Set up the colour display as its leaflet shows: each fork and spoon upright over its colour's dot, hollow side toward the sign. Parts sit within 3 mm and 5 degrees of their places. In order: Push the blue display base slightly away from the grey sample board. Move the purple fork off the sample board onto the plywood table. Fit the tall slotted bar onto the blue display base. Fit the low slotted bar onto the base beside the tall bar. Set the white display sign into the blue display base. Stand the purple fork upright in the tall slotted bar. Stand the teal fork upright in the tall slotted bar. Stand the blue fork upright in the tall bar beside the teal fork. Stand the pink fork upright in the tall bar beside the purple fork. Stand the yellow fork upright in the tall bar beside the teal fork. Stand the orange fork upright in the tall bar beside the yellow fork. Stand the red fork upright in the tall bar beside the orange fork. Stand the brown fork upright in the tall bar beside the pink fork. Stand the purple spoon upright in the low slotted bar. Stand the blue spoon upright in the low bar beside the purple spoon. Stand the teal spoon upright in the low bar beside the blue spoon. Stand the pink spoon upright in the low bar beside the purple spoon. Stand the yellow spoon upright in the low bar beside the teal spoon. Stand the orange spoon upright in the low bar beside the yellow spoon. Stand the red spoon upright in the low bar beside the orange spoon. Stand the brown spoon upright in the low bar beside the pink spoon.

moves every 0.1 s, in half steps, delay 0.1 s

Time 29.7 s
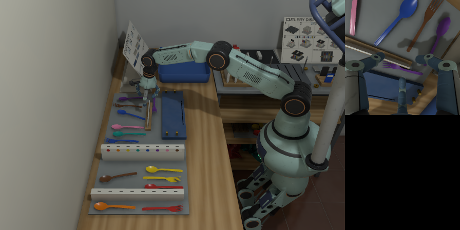C541 R468761590487599504510497599072t500448647i535520643m465520643e552675555

R509510514496578499500t500512492i490495494m510495494
R512512519493578499500t500512489i491495498m509495498
R516512526492576500500t500512489i495497499m505497499
R522512535492576500500t500510493i496498500m504498500
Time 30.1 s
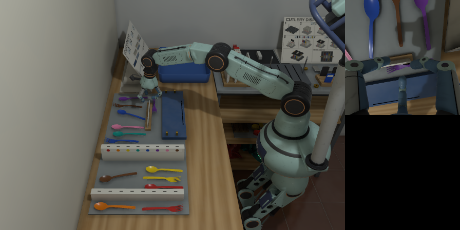C541 R470763594492600505568502573041t500465638i522513633m478513633e552678556

R527512539490576499500t500508497m502499500
R528514543490572499500t500506499
R527520542492566500500t500505500
R522530532493550499500t500497501i499499499m501499499
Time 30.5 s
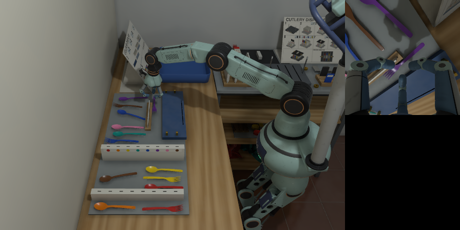C541 R476766602494600502596505526031t500475633i519511633m481511633e553680561

R516538521494534500500t500503500i500499500m500499500
R509536511497518500500
R504530504500506500500
R500518500
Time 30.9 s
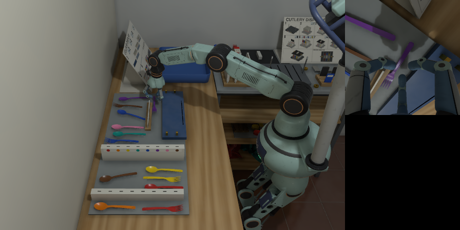C541 R479774606495600500600505504029t500477633i519511633m481511633e554684565

R499506499500500500500m500501500
hold
hold
hold
R500508497
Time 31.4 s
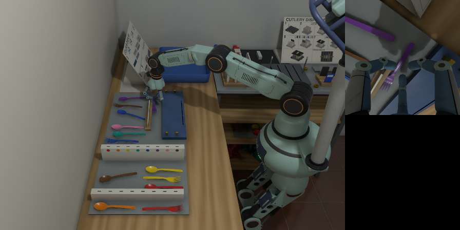C541 R479775606495600500600505503028t500478633i519511633m481511633e554685565

R498516496
R498520496500498500500
R499518499
R500514500
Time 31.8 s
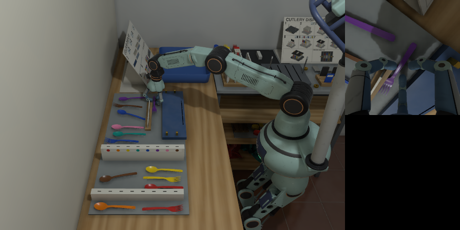C541 R479779605495600500600505504028t500478633i519511633m481511633e553687565

R501510501t500505500i495498500m504497500
R501508501
R500504500i495498500m504497500
R500502500t500504500i495497500m505497500
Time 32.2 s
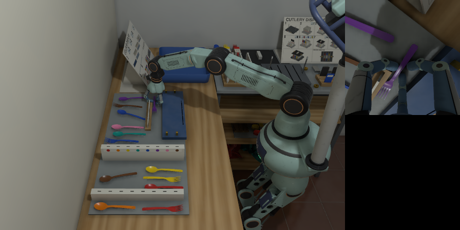C541 R479781606495600500600505504020t500482633i516509633m484509633e553688565

Rt500504500i495497500m505498500
Rt500501500i495497500m505498500
Ri497498499m501500499
Rt500502498i497498497m502498498
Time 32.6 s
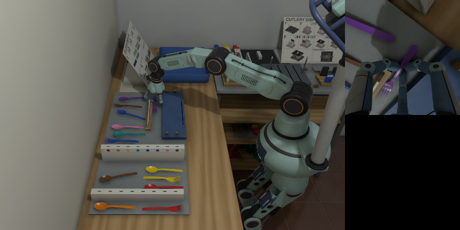C541 R479781606495600500600505504013t500484633i512508634m488508633e553688565

Rt500505497i495497496m504497496
Rt500506496i494496494m506496495
Ri495496496
Rt500506497i496495497m504496497
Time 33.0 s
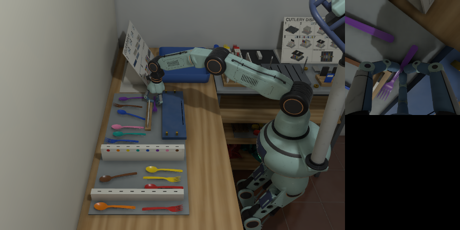C541 R479781605495600500600505504008t500485632i508507630m491506630e553688565

Ri498496499m503497499
R500496500i497496498m503497498
R500492500
R500486500
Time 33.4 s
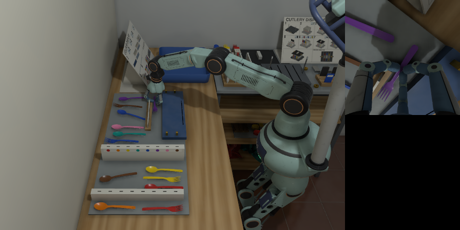C541 R479780605495600500600505504006t500486632i507506630m492506630e553688565

R500482500t500502499i500498500m500499500
R500476500
R500476500
R500486500t500503498i499498499m502498499
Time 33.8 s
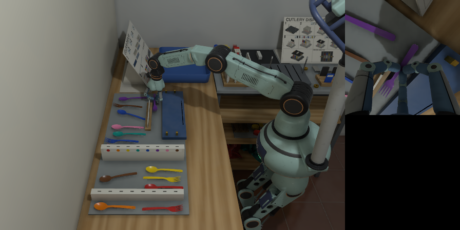C541 R479776605495600500600505504005t500486632i507505630m492505630e554686565

hold
hold
R500486500
R501472499501498499500
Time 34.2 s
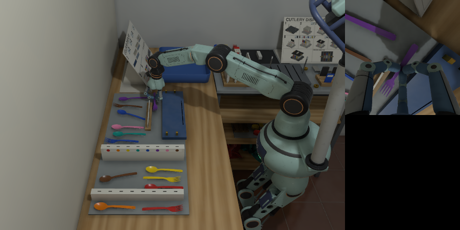C541 R479775605495600500600505504005t500486632i507505630m492505630e554685565

R512464493503490494500
R526464484502482489500
R546468474501472484500
R563476471502464480500
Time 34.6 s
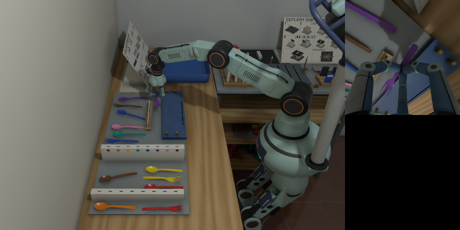C541 R483767603500600501599500514005t500486632i507505630m492505630e555679563

R574484473499468483500
R581494480497480489500
R586502490494496497500
R588506494494508503500
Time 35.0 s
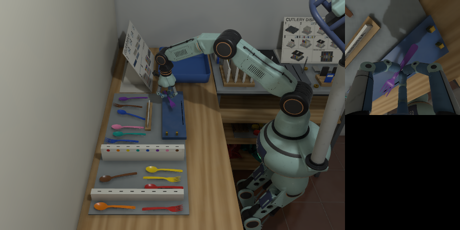C541 R500764598509600501594491533005t500486632i507505630m492505630e560664559

R586510496495516506500
R586514496495520509500
R586520496496522510500
R583528496502522510500
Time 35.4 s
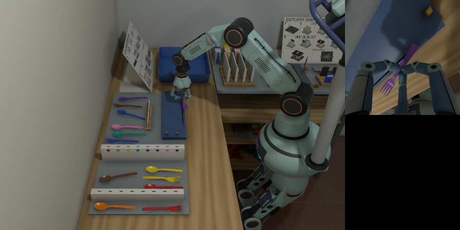C541 R519767597503600497598498521005t500486632i507505630m492505630e570651560

R576534492503520508500
R566538491503518508500
R551538495503514506500
R532534497503510503500
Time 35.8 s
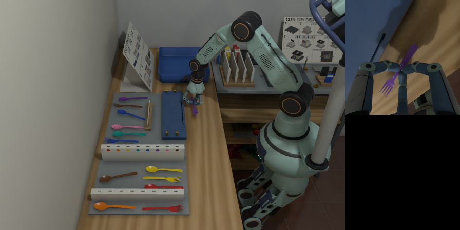C541 R533774595496600499600504508005t500486632i507505630m492505630e577644560

R515530498
R506524500
R501514501
hold
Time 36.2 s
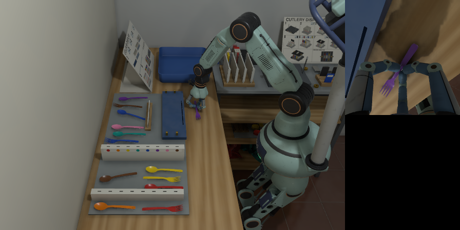C541 R537780595495600500600505504005t500486632i507505630m492505630e576645562

hold
R499506499
R499510499
R499510499
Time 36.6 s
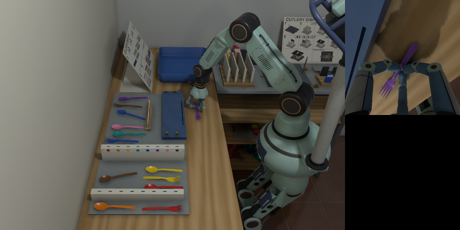C541 R537781595495600500600505504005t500486632i507505631m492505630e576646562

R500508500
hold
R500506500
Rt500501500i502498500m498499500
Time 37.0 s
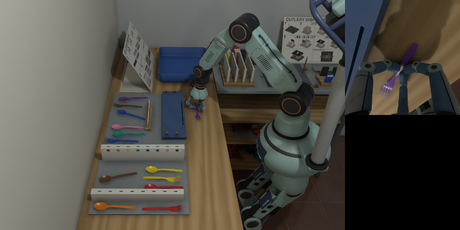C541 R537782595495600500600505504006t500486631i507507631m493507630e575647563

Rt500496501i508502501m492502502
Rt500492502i512504502m488504502
Rt500491502i512505502m488504502
hold
Rt500498500m497502501
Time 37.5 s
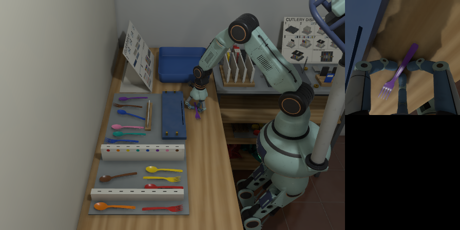C541 R537783595495600500600505504023t500480633i516510632m484510632e575647563

Ri501500500
hold
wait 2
R503486500
R503470500
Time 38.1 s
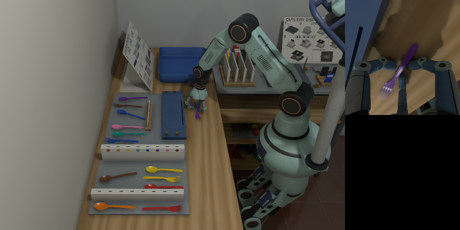C541 R537783595495600500600505504029t500478633i520511633m481511633e575647563

R503460500
R504458501499502499500
R500460500
R496466499500500500500
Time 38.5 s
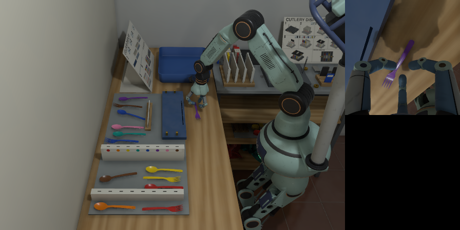C541 R538774595495600500600505503029t500478633i520511633m481511633e579642560

R496480499
hold
R500500500
R500500500
hold
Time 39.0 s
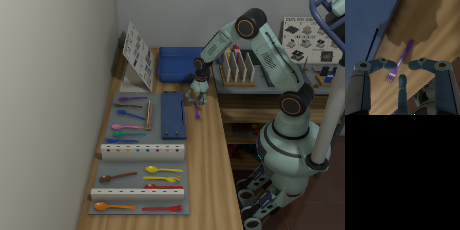C541 R537770595495600500600505503029t500478633i520511633m481511633e580640558

Rt500493506i505504506m494503506
Rt500480512i521513514m478512514
Rt500457515i537521515m463521515
Rt500453509i544525508m456525508
Rt500462502i531517501m470518501
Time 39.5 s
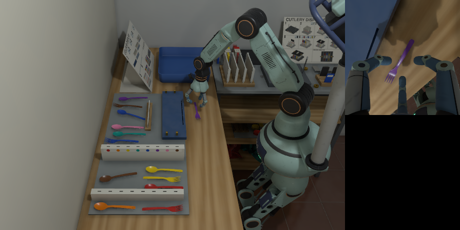C541 R537770595495600500600505503070t500458645i537522646m462522646e580640558

Rt500478497i519511497m482511497
Rt500490498
Rm496502499
Rt500499500i501501500
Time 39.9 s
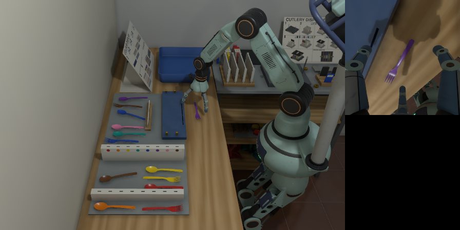C541 R537770595495600500600505503142t500419647i570540647m431540647e580640558

hold
R499498499500498500500t500506500i494497500m505497500
R487494488499488501500t500513500i489494500m510494500
R469488474496478502500t500512500i490494500m510494500
R447480454494462500500t500510500i490494500m509495500
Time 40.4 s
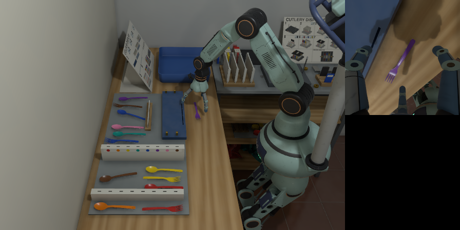C541 R537770594495600500600505505141t500421647i568539647m432539647e580640558

R431476436494450500500t500506500i490494500m509495500
R421474421494442497500t500505500i490494500m510495500
R416474411494440497500t500505500i490494500m509495500
R416476405494444497500t500506500i490494500m509494500
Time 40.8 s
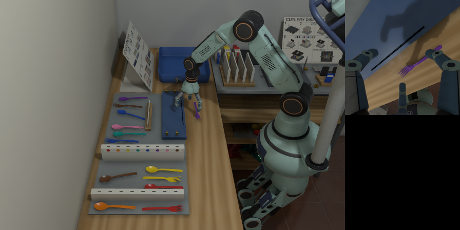C541 R525765583496600495593506535113t500434647i555532647m444532647e576640552

R420478401494448495500t500507500i490494500m509494500
R424478399496450496500t500508500i490494500m510494500
R427478396494452497500t500509500i490494500m510495500
R431478395496456499500t500509500i490494500m510494500
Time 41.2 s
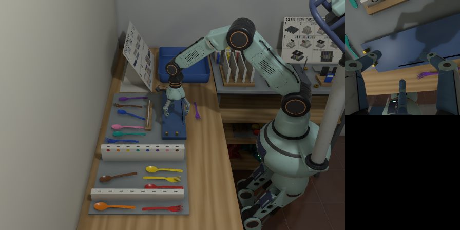C541 R505760559504599491567504574088t500442647i542524647m456525647e568645542

R433480393496456499500t500509500i496498500m509495500
R433478391496456502500t500509500i496498500m505497500
R434476392497458503500t500512500m504498500
R436474393499462507500t500502499i495497499m504498499
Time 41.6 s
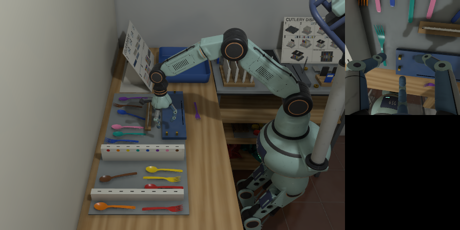C541 R490755536508599490539506592067t500454647i534520647m466519647e560651531

R438474396498464511500t500504499i491495498m509495498
R444476401496468513500i498499499m502499499
R452480408496472513500t500507499i496498499m504497499
R465494429497478509500t500500501i503502501m497502501
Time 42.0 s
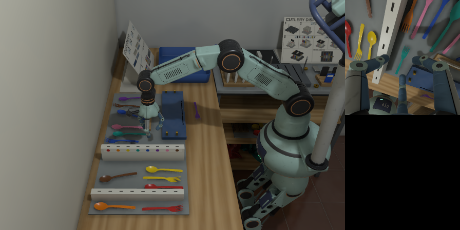C541 R476749514504599491512509599053t500460646i527516646m472516646e555657521

R477506451497486506500t500502501i504502501m496502501
R489522473499494504500
R495526490
R500520497499498501500
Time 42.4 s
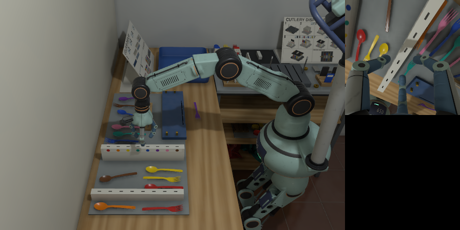C541 R470750502501600490500510600057t500462647i531518646m469518647e553662516

hold
hold
hold
hold
R497518503
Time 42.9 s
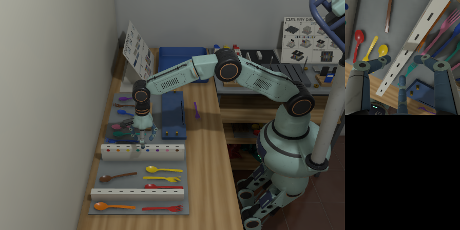C541 R470753502500599490499510599057t500463647i532518646m468518647e552663515

R496536504
R497544503
R499540501
R501532501
